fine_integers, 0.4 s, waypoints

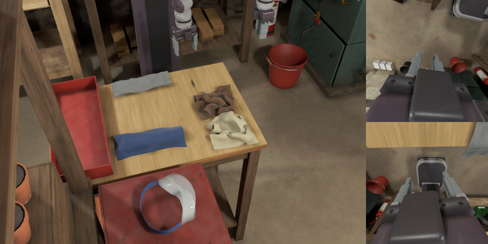R 338 46 853, 3 3 -100, 18 -98 -2, 77. L 453 341 956, 3 0 -100, -100 0 -3, 31. Base. Camera 1674 -273 1874, -66 15 -74, 24 97 -3
33843,4556,85340,-31035,-2866,-468,7654,45344,34099,95632,-22085,22092,-332,3068,0,0,0

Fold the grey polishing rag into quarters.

33519,-22,85000,-29119,-9022,-3665,7354,47225,30751,95604,-22171,22151,-257,3068,5,-4,0
